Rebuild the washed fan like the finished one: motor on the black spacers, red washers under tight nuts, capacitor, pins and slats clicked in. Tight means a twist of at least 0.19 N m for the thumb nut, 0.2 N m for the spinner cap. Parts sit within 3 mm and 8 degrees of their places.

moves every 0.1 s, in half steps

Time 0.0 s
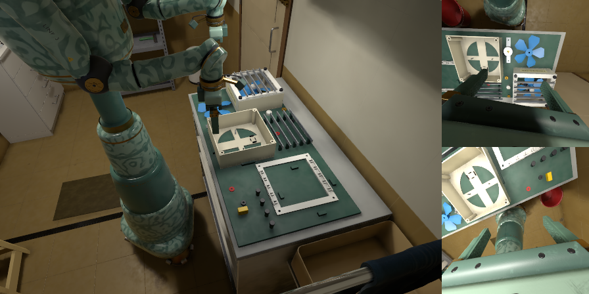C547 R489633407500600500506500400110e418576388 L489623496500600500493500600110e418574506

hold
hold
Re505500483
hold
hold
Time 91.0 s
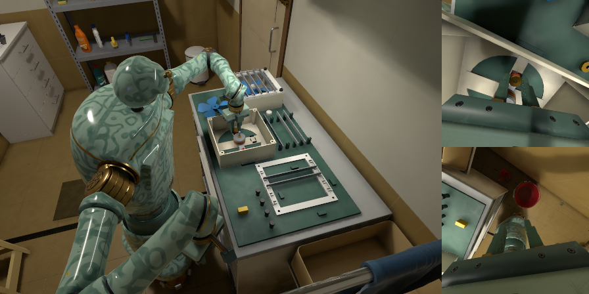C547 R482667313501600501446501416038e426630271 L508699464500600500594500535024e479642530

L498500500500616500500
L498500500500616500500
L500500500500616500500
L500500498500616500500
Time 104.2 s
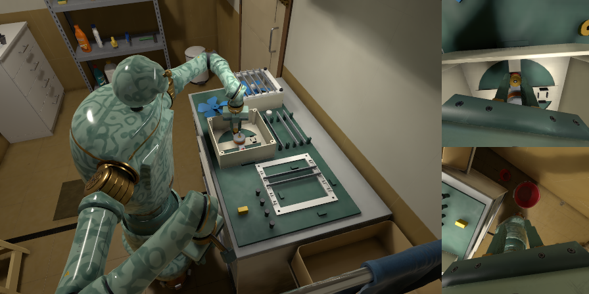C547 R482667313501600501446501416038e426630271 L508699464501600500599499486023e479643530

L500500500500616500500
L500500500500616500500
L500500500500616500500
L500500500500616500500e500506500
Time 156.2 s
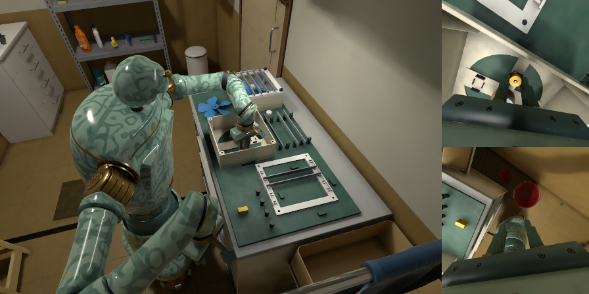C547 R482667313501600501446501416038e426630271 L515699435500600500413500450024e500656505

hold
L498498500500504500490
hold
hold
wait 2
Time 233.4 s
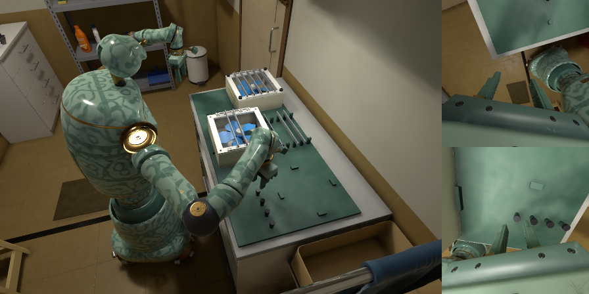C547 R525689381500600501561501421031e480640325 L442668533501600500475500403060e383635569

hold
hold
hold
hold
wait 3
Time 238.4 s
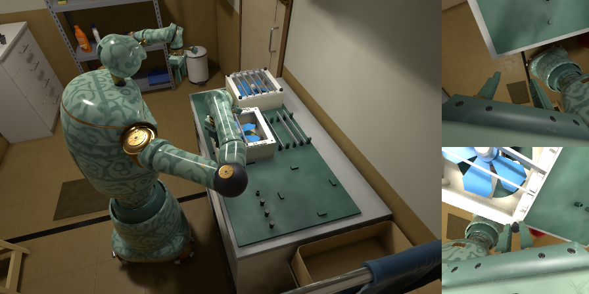C547 R491677418500600500575500434017e498632347 L442668533501600500475500403060e383635569

R498512500
R498514500
hold
hold
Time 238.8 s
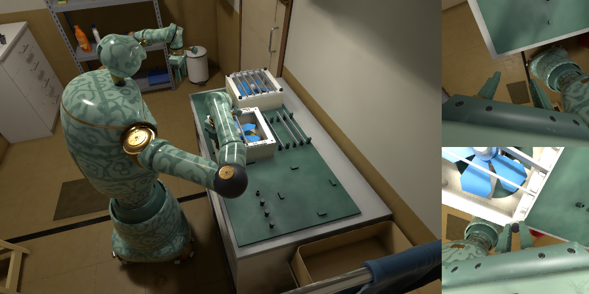C547 R491679418500600500575500434017e499633347 L442668533501600500475500403060e383635569

R498504500
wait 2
R498510500
R498516500
R498522500
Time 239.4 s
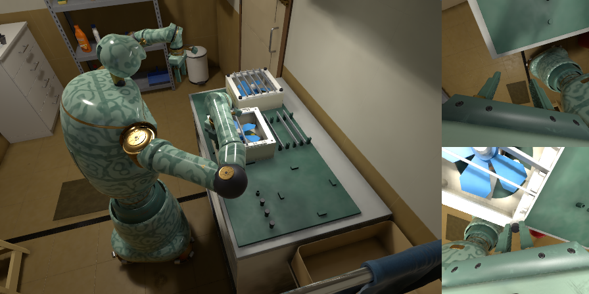C547 R491679418500600500575500434017e499633347 L442668533501600500475500403060e383635569

R498526500
hold
hold
R498506500
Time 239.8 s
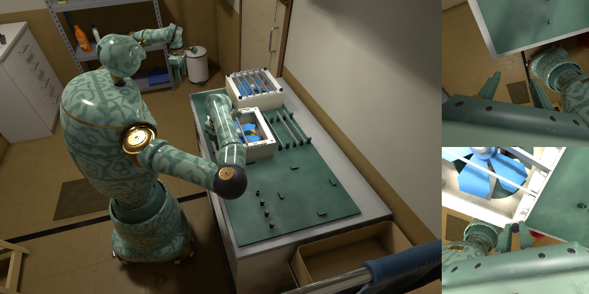C547 R492681418500600500575500434017e499634347 L442668533501600500475500403060e383635569

R498498500
hold
R498496500
hold
hold
R498498500
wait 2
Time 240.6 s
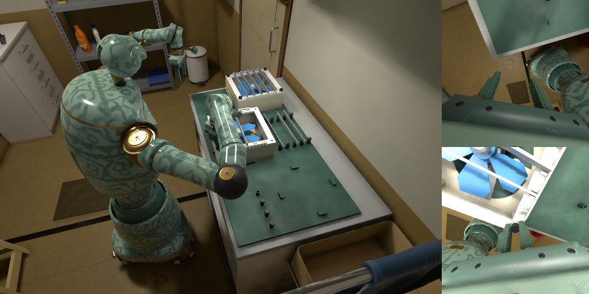C547 R492681418500600500575500434017e499634347 L442668533501600500475500403060e383635569

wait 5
R498498500500500500510
hold
hold
hold
R500496498
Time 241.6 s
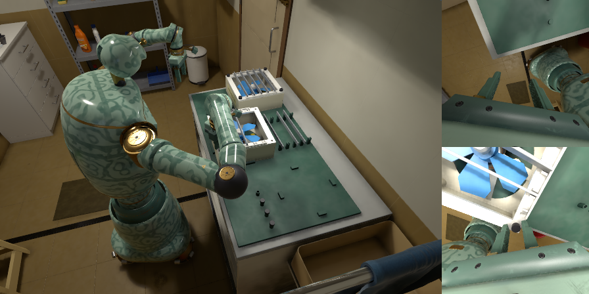C547 R491681418500600500575500434027e499634347 L442668533501600500475500403060e383635569

R500480498500502500500
R503462495500508500500
R517454479500518500500
R535456455500530500503
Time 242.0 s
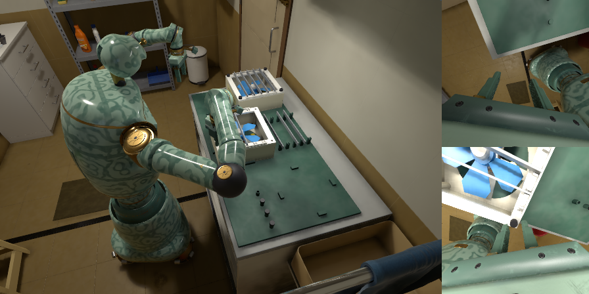C547 R493674416500600500571500430027e497631345 L442668533501600500475500403060e383635569

R558474427500544500500
R575494404500552500500
R583514392500556498500
R584528390498558498500
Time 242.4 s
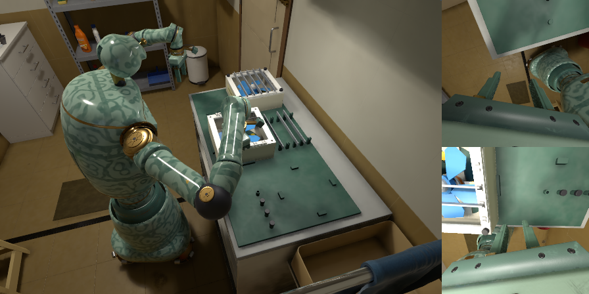C547 R507672398500600502542502409030e486634331 L442668533501600500475500403060e383635569

R583542392498560498500
R580550397498558498503
R571556408498554498500
R558558423498546498500
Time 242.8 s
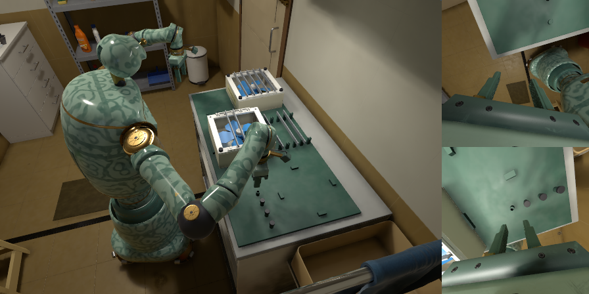C547 R523682377500600501502501400033e477639323 L442668533501600500475500403060e383635569

R536552451498532498500
R517540479500518498500
R505522495
hold
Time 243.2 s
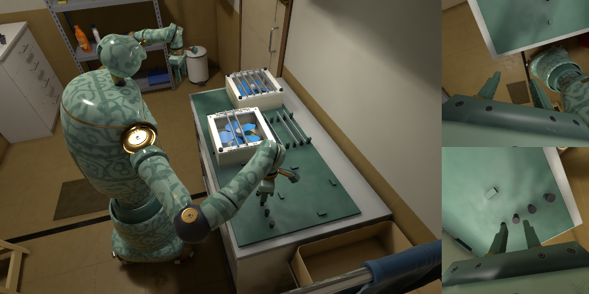C547 R528690370500600501486501401033e475641321 L442668533501600500475500403060e383635569

hold
R498502500
R498516500
R498532498500502500500
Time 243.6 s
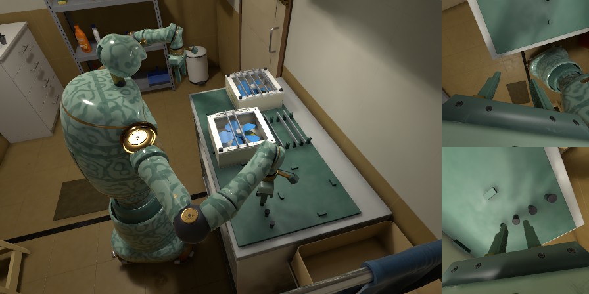C547 R528693370500600501486501401033e475641321 L442668533501600500475500403060e383635569

R500540498
R500536498
R498522498
R498508498
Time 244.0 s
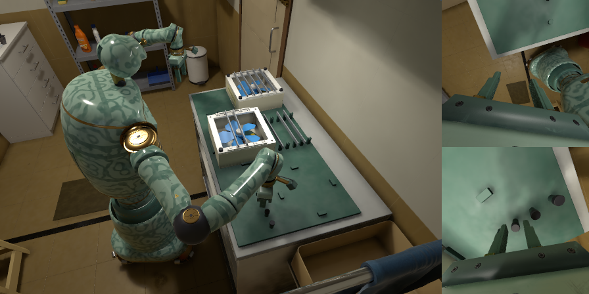C547 R528699370500600500485501401033e475642321 L442668533501600500475500403060e383635569

hold
R500498500502500500468
hold
R498498500500500500500
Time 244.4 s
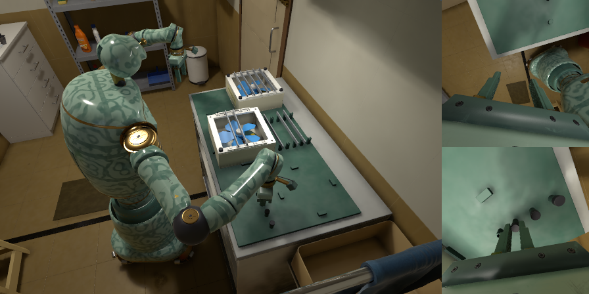C547 R528699370500600501485501401017e474642321 L442668533501600500475500403060e383635569

R498500500
hold
hold
hold
R500482500
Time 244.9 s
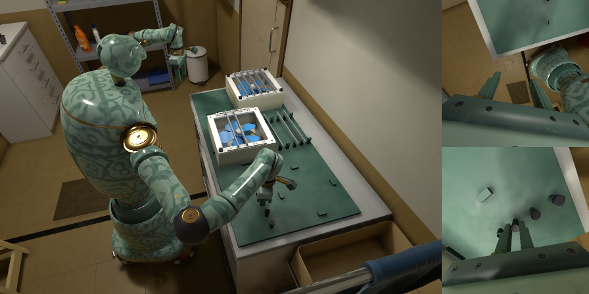C547 R528699370500600501485501401017e475642321 L442668533501600500475500403060e383635569

R500462500
R500438500
R500422502
R502422522500496500500
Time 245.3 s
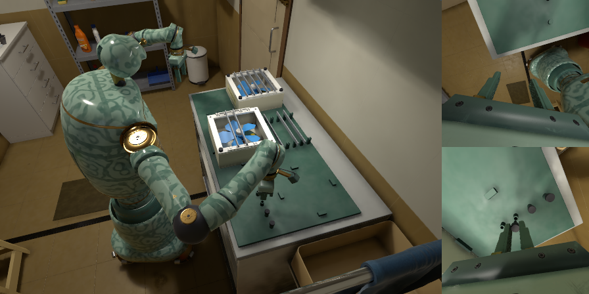C547 R528688370501600501485501401017e475640321 L442668533501600500475500403060e383635569

R502434546500490500500
R502444581498484500500
R503452609500480500500e567468561 Le500500500
R501460624500480500500
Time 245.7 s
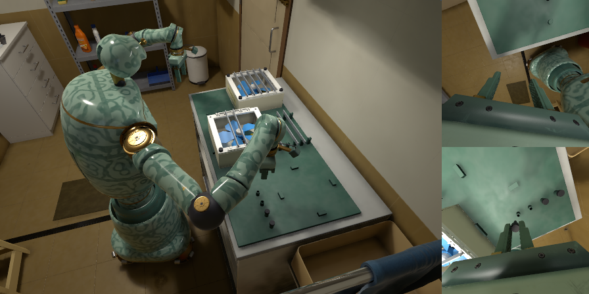C547 R529675386500600501496501400017e486636330 L442668533501600500475500403060e383635569

R502466628500480500500
R502474630502480500500
R503478632502480500500
R501482632502480500500
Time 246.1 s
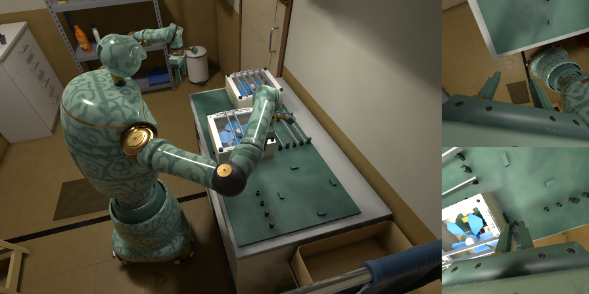C547 R530669413500600500510500401017e499629349 L442668533501600500475500403060e383635569

R503484632502480500500
R503488632502480500500
R503490633502480500500
R503492633502480500500
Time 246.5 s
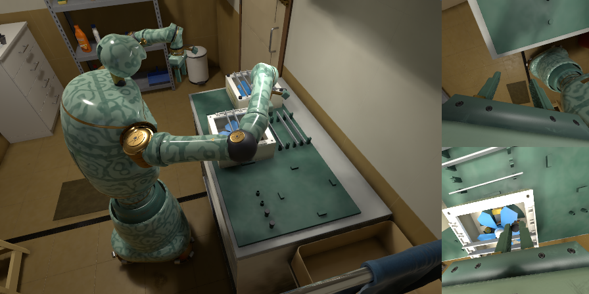C547 R531666440499600500524500403017e507625374 L442668533501600500475500403060e383635569

R503496633502478498500
R503500632502478498500
R502504630502480500500
R503512613502484500500
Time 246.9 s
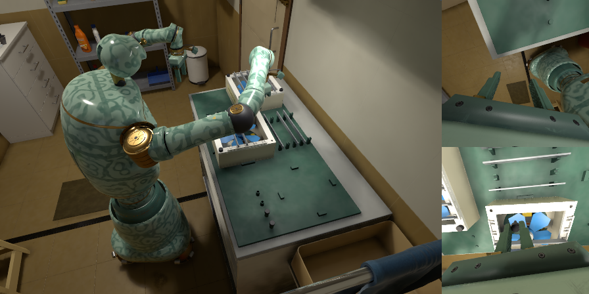C547 R531665468499600500539500408017e506625402 L442668533501600500475500403060e383635569

R504520591504486497500
R501524555504490497500
R502524522
R503516504
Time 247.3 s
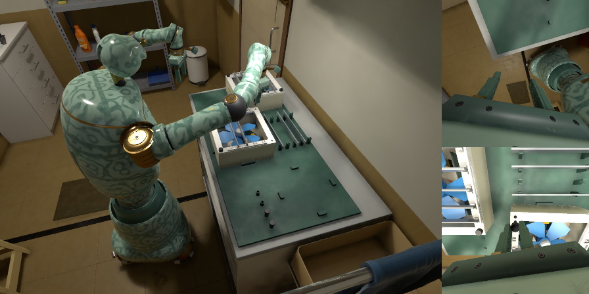C547 R532670481500600501546501411017e503628416 L442668533501600500475500403060e383635569

R502506500500500500500
hold
hold
hold
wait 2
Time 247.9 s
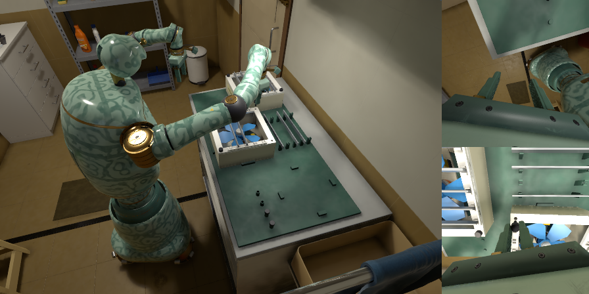C547 R532671481500600501546501411017e503629416 L442668533501600500475500403060e383635569

R499498496
hold
hold
hold
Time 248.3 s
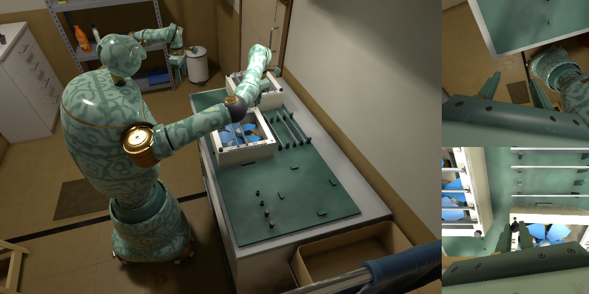C547 R532670481500600501546501411017e503629416 L442668533501600500475500403060e383635569

R500508500
R500516500
R500520500
R500516500
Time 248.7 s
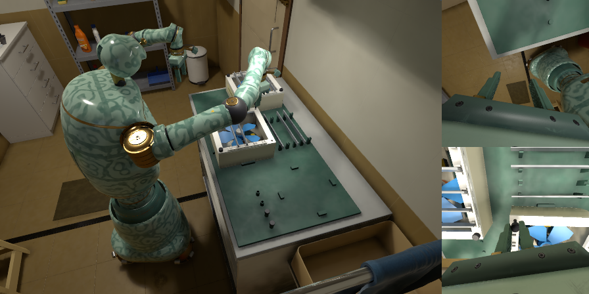C547 R533674481500600501545500411017e503630416 L442668533501600500475500403060e383635569

R498516500
R498514498
R500512498
R500510498
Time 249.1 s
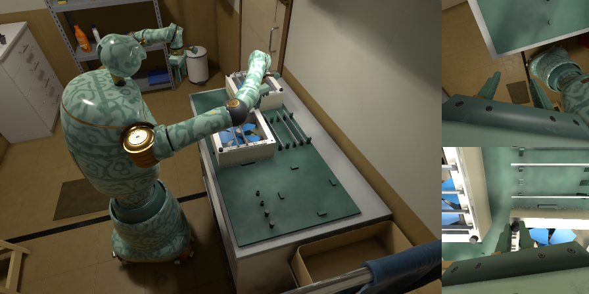C547 R532677481500600501546501411017e504632415 L442668533501600500475500403060e383635569

R500512498
R500514500
hold
hold
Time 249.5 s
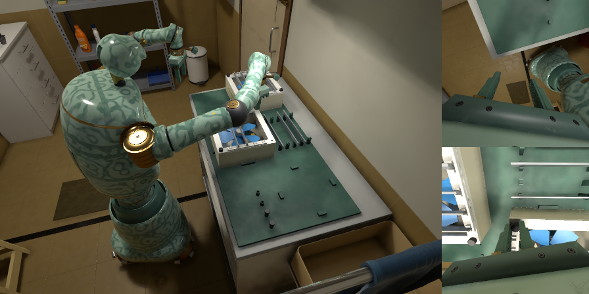C547 R532678481500600501546501411017e504633415 L442668533501600500475500403060e383635569

R500504498
hold
hold
R500510498
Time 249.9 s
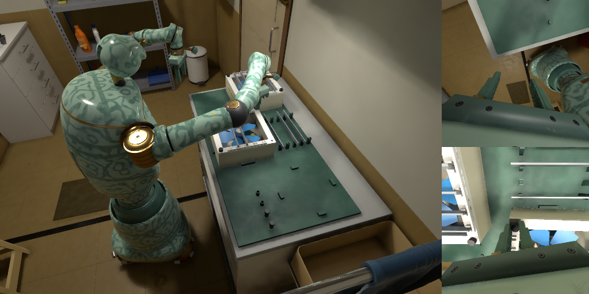C547 R532678481500600501546501411017e504633415 L442668533501600500475500403060e383635569

R498518498
R498522498
R500526498
hold
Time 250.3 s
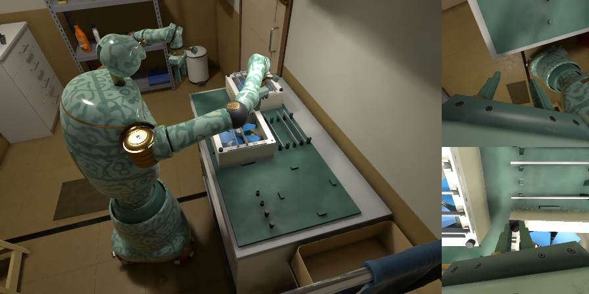C547 R532680481501600501546501411017e504634415 L442668533501600500475500403060e383635569

R500518498
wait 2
R500514498
R500508498
R500504498
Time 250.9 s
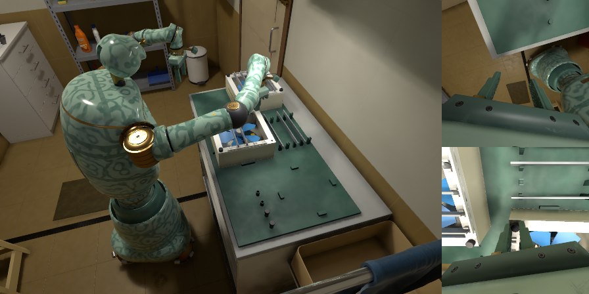C547 R532680481501600501546501411017e504634415 L442668533501600500475500403060e383635569

R500500498
hold
R500498498
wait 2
R500498498500500500510
hold
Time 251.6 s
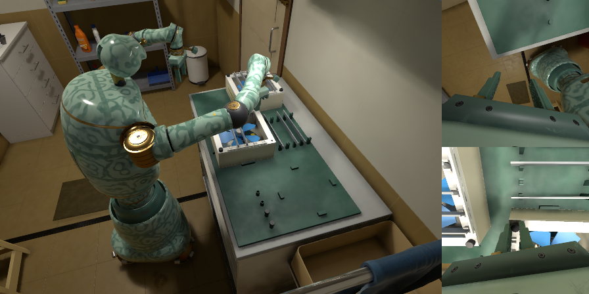C547 R532680481501600501546501411025e504634415 L442668533501600500475500403060e383635569

hold
R498500500
R498490500
R498476498
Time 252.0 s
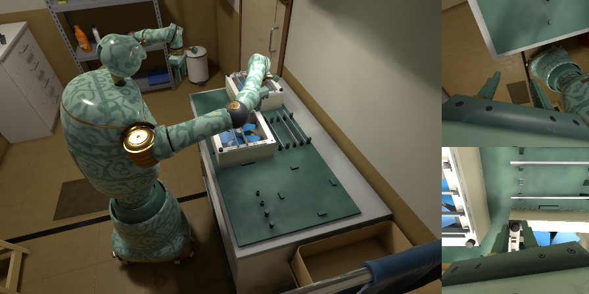C547 R532679481500600501546501411027e504634415 L442668533501600500475500403060e383635569

R499462482500504500500
R500458455500508500500
R502462418500514500500
R500474384500518500500
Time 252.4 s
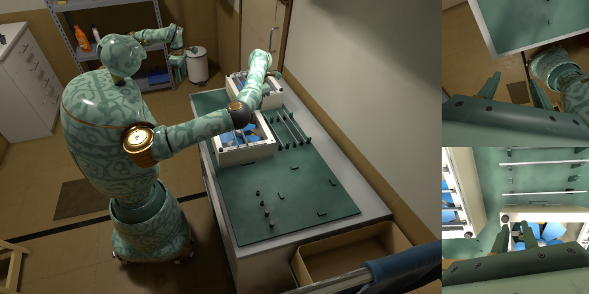C547 R532672472501600501540500409027e506629405 L442668533501600500475500403060e383635569

R499486364498518500503
R499496356498518502500e509504363
R500504358498520502500
R499510356498520502500
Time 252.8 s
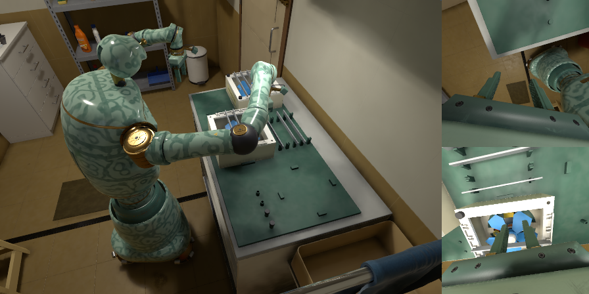C547 R532670444501600501528500404030e508629377 L442668533501600500475500403060e383635569

R497512356498520502500
R497514356500520500500
R500518358498520500500
R500520358498520502503
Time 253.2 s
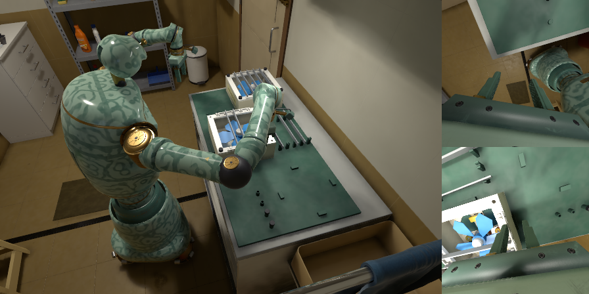C547 R532674414501600501514501401030e500632350 L442668533501600500475500403060e383635569

R500524358498520502500
R500526358498520500500
R500528360498520500500
R498532360498520500500
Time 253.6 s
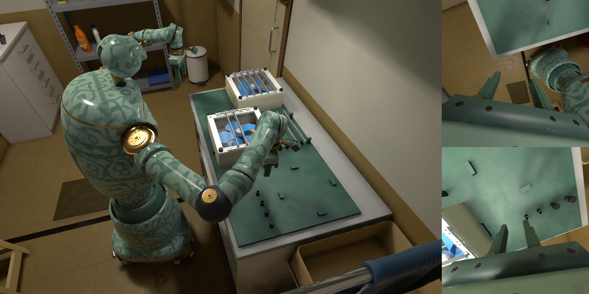C547 R531679385500600501499501400033e486637330 L442668533501600500475500403060e383635569

R499536368498518500500
R498538385498516500500
R499538415498514500500
R500534451498508500500
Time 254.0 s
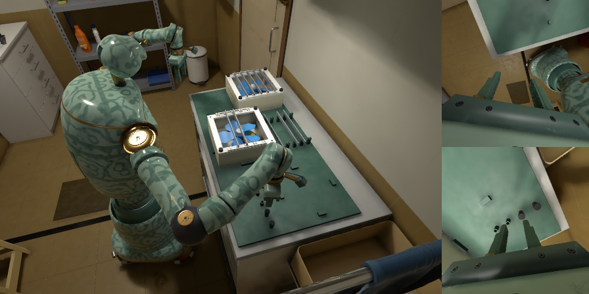C547 R531687362500600501487501401033e473641320 L442668533501600500475500403060e383635569

R501524482
R499510496
hold
hold
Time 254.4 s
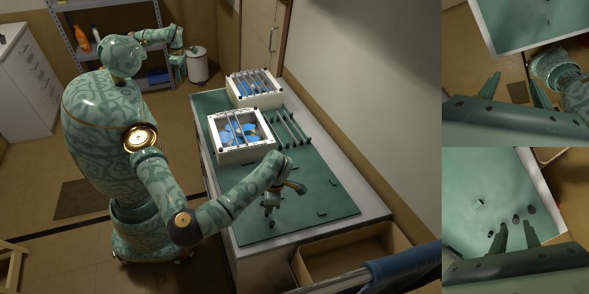C547 R531690359500600500486500401033e471641319 L442668533501600500475500403060e383635569

hold
R500500500
R500502500
R498516498502502500500
R498532498
